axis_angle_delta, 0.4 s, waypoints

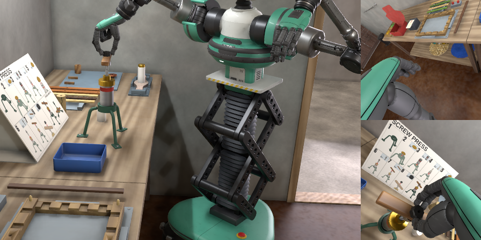R 602 -186 1129, 1 1 -100, 66 -76 0, 21, tips 12 26 124, 24 63 126, 6 62 126, -10 42 56, -22 42 51. L 417 397 1198, 0 0 -100, -100 0 0, 96, tips 15 12 123, 21 -106 124, 4 -106 125, -13 -107 122, -28 -104 102. Base. Camera 1638 1009 1472, -73 -59 -35, -65 76 5

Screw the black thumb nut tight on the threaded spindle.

right position: 0.2 0.2 0.0; rotation: 0.00 0.00 1.00 40.4; gripper: 3.4; thumb: 0.2 -0.5 0.0; index: 0.0 0.7 -0.1; middle: 0.0 0.9 -0.1; ring: 0.0 -0.2 0.3; little: 0.0 -0.1 0.2
left position: 0.0 0.1 0.0
base: 0.0 0.0 0.0
